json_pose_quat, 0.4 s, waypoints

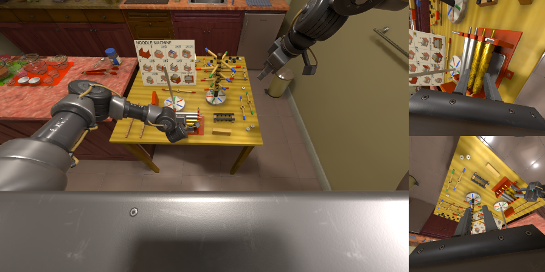R 568 -222 431, 35 18 -92, -70 71 -12, 26. L 572 114 109, 73 -2 -69, -69 2 -73, 31. Base. Head 0 60. Camera 117 0 753, 50 0 -87, 0 -100 0
{"right": {"position": [0.568, -0.222, 0.431], "rotation": [0.199, -0.383, 0.902, 0.017], "gripper": 0.026}, "left": {"position": [0.572, 0.114, 0.109], "rotation": [0.274, -0.640, 0.659, -0.284], "gripper": 0.031}, "base": [0.000, 0.000, 0.000], "head": [-0.001, 1.048]}

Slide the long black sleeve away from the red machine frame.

{"right": {"position": [0.568, -0.222, 0.430]}, "left": {"position": [0.569, 0.114, 0.130], "rotation": [0.275, -0.640, 0.659, -0.284]}, "head": [0.001, 1.048]}
